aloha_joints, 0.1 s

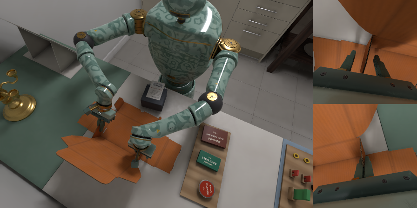R joints 110 33 -102 95 79 -76 93, 684 -151 52, 60 1 -80, 1 -100 0, 2. L joints 109 9 -99 52 122 -97 73, 688 89 40, 11 0 -99, 0 -100 0, 50. Torso joints 180. Base. Camera 792 211 803, -42 -21 -88, -47 88 1
[1.907, 0.157, -1.726, 0.910, 2.134, -1.685, 1.266, 0.46, 1.918, 0.577, -1.773, 1.654, 1.371, -1.332, 1.629, 0.02, 0.180, 0.000, 0.000, 0.000]

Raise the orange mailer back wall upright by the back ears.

[1.892, 0.106, -1.712, 0.788, 2.218, -1.772, 1.229, 0.46, 1.914, 0.578, -1.774, 1.656, 1.360, -1.328, 1.632, 0.00, 0.180, 0.000, 0.000, 0.000]
